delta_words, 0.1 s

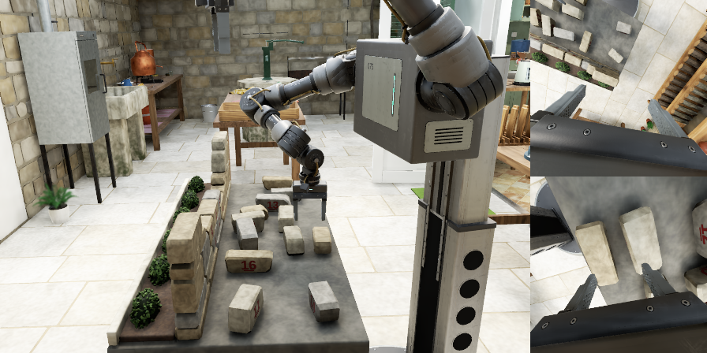R 131 602 1355, 0 100 0, -100 0 6, 79. L -88 31 918, 0 100 0, 19 0 -98, 110. Base. Camera 702, -1 32 95, 100 3 0

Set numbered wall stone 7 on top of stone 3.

R right 31 down 21 near 20 tipaway 0 L right 1 B500500500
